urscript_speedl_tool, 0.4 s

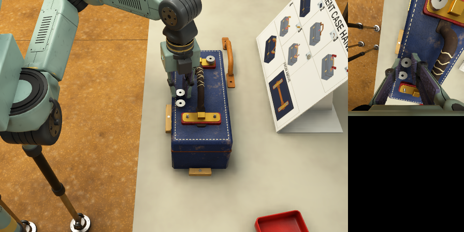R 7 682 631, 0 100 0, 97 0 25, 22. Base. Camera 1639, -1 78 62, 100 1 0

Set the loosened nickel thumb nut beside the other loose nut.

speedl(in_tool([0.000, 0.000, 0.000, 0.00, 0.00, 0.00]), a=5)
rq_move(186)
set_base([0.000, 0.000, 0.000])
